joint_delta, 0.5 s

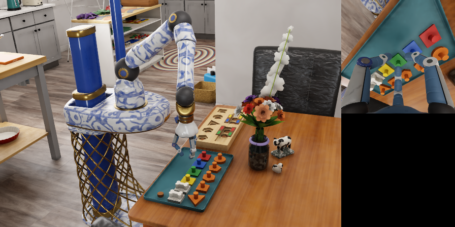R joints -11 46 -45 120 57 39 -91, 411 -169 814, 0 2 -100, 95 30 0, 34, tips 0 -25 147, 22 13 147, -21 12 147. Torso joints 532. Base. Camera 943 -1433 1604, -39 83 -41, 91 40 -6

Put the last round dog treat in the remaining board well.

R710584486347488578412501t500501500i500500501m500500500 B500500500
